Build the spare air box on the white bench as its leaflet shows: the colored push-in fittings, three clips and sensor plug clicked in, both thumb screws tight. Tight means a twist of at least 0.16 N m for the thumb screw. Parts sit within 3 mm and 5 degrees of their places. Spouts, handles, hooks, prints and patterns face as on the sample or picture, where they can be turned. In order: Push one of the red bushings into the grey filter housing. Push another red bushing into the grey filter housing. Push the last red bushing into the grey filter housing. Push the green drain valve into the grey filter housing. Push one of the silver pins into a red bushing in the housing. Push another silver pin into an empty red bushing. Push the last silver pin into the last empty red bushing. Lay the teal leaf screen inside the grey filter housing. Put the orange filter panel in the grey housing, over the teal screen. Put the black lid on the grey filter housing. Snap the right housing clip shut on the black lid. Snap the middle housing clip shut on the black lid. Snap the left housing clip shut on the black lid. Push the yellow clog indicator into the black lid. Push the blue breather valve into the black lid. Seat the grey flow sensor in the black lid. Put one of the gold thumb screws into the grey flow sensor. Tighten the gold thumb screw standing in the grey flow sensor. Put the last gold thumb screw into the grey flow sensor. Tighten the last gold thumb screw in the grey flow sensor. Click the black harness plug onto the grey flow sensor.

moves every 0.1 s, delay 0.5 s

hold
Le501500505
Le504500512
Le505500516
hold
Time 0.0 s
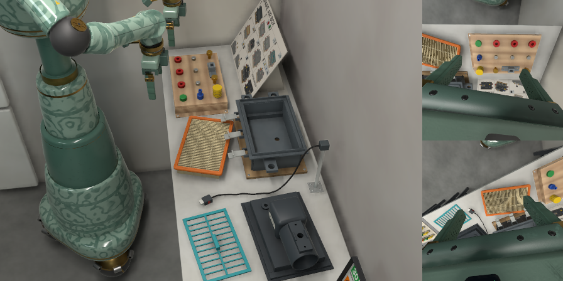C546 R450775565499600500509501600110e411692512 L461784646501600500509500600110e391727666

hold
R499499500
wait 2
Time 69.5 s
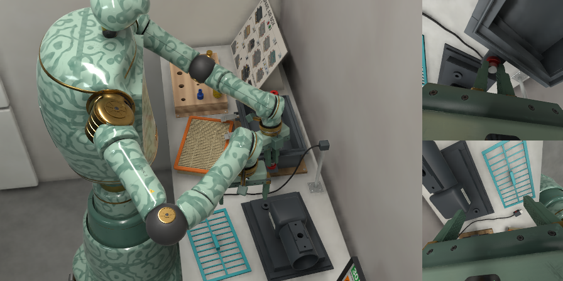C546 R514805479500600500401500488110e468754423 L542833538508599485586500551025e486784597

hold
L500494500
L499488500
L498481504
L495478510501500500509
L489482523
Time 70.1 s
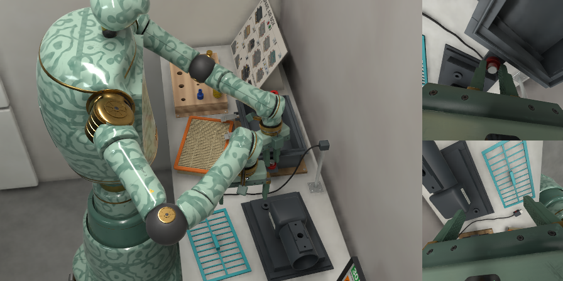C546 R514805479500600500401500488110e468754423 L541832538508599485586501551024e486783597

L482490536501501501500
L478497546501502501500
L476499550502502501500
L476499550
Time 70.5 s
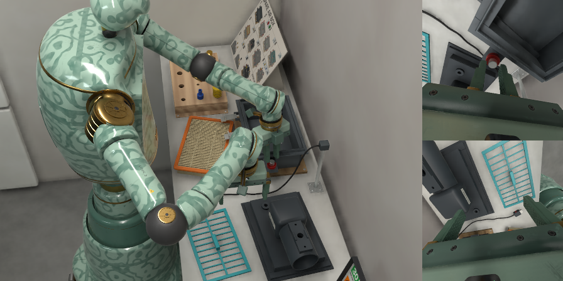C546 R514805479500600500401500488110e468754423 L540824541508599486586500550033e487783599

L475499549502501502500
L475500550502502502500
L476500550502502502500e480502545
L476500550502502502500e477500543
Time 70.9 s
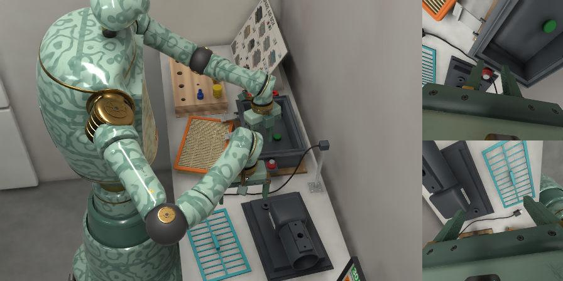C546 R514805479500600500401500488110e468754423 L531823559508599487587499549033e483788617

L475500549e475497543
L475501549502501502500e473495542
L475502549502501502500e470495540
L476503550502502501500e467494538
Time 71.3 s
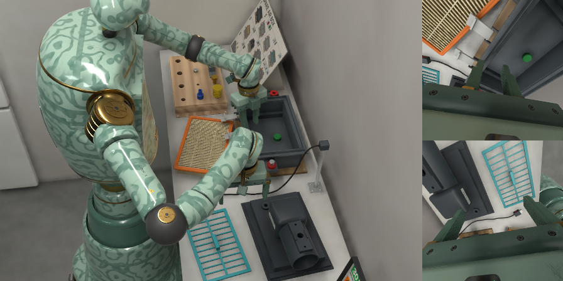C546 R514805479500600500401500488110e468754423 L522822580506599489588499547033e476790637

L476505550502502501500e463493536
L476506550503501501500e461491533
L475507549502501502500e460489530
L475508548502502502500e459487528
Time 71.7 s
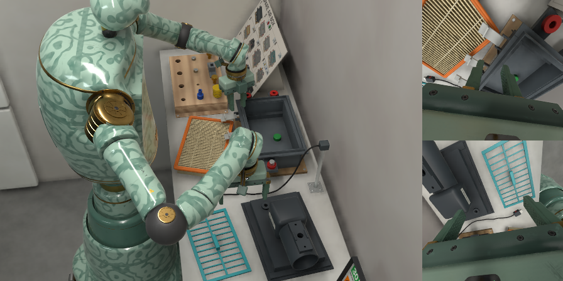C546 R514805479500600500401500488110e468754423 L513822598505600491589500545033e465789655

L476509548502502501500e458484525
L477509548502501501500e458480523
L476510549502501501500
L476510549502501501500
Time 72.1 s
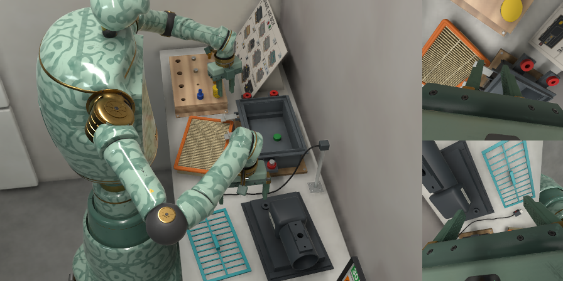C546 R514805479500600500401500488110e468754423 L503825618504600494590499543033e449785669

L476510549502501501500
L476509548502502501500
L475509548502502501500
L477509543502502501500
